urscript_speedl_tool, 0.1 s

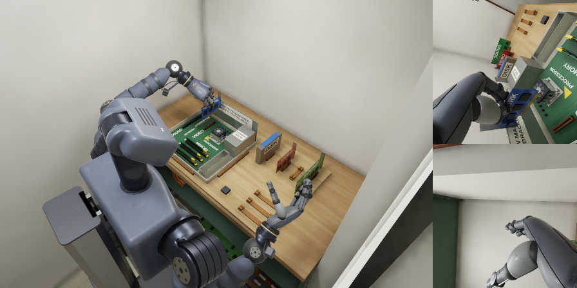R 204 747 548, -2 -68 73, 100 5 8, 96, tips 15 -12 123, 21 106 124, 4 106 125, -13 107 122, -28 104 102. L -46 889 1101, 45 86 25, -64 11 76, 0, tips 15 -43 123, 23 -53 125, 6 -52 125, -10 -42 56, -22 -42 51. Base. Camera 1088, -1 72 69, 100 2 0

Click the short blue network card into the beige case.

speedl(in_tool([0.000, 0.000, 0.000, 0.00, 0.00, 0.00]), a=5) # right
rq_move(0) # right
set_thumb([0.000, 0.000, 0.000]) # right
set_index([0.000, 0.000, 0.000]) # right
set_middle([0.000, 0.000, 0.000]) # right
set_ring([0.000, 0.000, 0.000]) # right
set_little([0.000, 0.000, 0.000]) # right
speedl(in_tool([0.014, 0.203, 0.006, 0.00, 0.00, 0.00]), a=5) # left
rq_move(255) # left
set_thumb([0.000, 0.000, 0.000]) # left
set_index([0.000, 0.000, 0.000]) # left
set_middle([0.000, 0.000, 0.000]) # left
set_ring([0.000, 0.000, 0.000]) # left
set_little([0.000, 0.000, 0.000]) # left
set_base([0.000, 0.000, 0.00])
